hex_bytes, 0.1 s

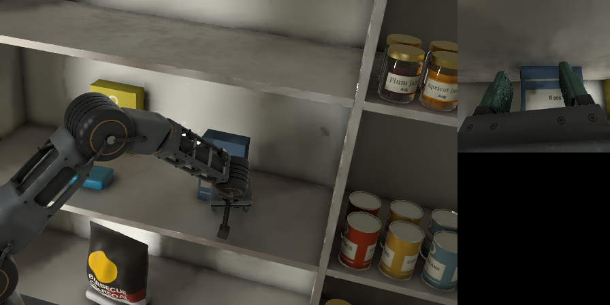R 70 726 1116, 5 78 63, -100 8 -2, 66. Camera 760, 4 46 88, 100 -9 0

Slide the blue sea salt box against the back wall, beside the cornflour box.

7C37EB8368008008004BE
